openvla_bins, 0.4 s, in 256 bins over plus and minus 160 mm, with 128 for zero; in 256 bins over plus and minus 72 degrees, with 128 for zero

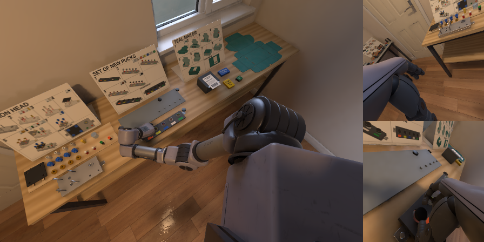R -208 79 901, -2 46 89, 63 -69 37, 19, tips 13 23 108, 23 69 109, 5 44 66, -12 41 59, -27 39 53. L -233 591 462, 0 45 89, 97 22 -11, 96, tips 15 12 123, 26 -105 124, 5 -106 125, -16 -106 122, -40 -102 103. Base. Camera 865, 0 -45 -89

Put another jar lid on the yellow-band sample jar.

136 91 137 129 113 97 50 129 128 128 128 128 128 128 127 132 128 128 131 128 127 131 128 128 128 128 128 128 255 128 128 128 128 128 128 128 128 128 128 128 128 128 128 128 128 128 128
